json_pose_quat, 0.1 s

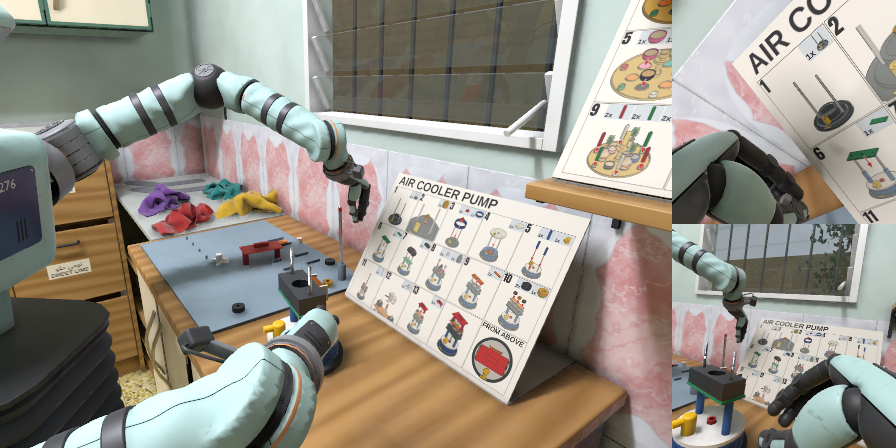R 568 -114 164, -30 69 -66, 65 65 39, 12, tips 13 27 105, 18 51 106, 4 52 105. L 627 348 178, 0 0 -100, -53 -85 0, 4, tips 13 -29 104, 17 -43 105, 3 -48 106. Base. Camera 647 -561 464, -7 95 -32, 100 7 -1
{"right": {"position": [0.568, -0.114, 0.164], "rotation": [0.273, -0.279, -0.866, -0.312], "gripper": 0.012, "thumb": [0.013, 0.027, 0.105], "index": [0.018, 0.051, 0.106], "middle": [0.004, 0.052, 0.105]}, "left": {"position": [0.627, 0.348, 0.178], "rotation": [0.003, -0.962, 0.273, 0.000], "gripper": 0.004, "thumb": [0.013, -0.029, 0.104], "index": [0.017, -0.043, 0.105], "middle": [0.003, -0.048, 0.106]}, "base": [0.000, 0.000, 0.000]}

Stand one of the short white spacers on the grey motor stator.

{"right": {"gripper": 0.013, "thumb": [0.012, 0.026, 0.104], "middle": [0.003, 0.051, 0.105]}, "left": {"position": [0.620, 0.320, 0.188], "rotation": [-0.003, -0.938, 0.347, 0.000], "gripper": 0.000, "thumb": [0.014, -0.042, 0.100], "index": [0.017, -0.037, 0.102], "middle": [0.004, -0.041, 0.102]}}
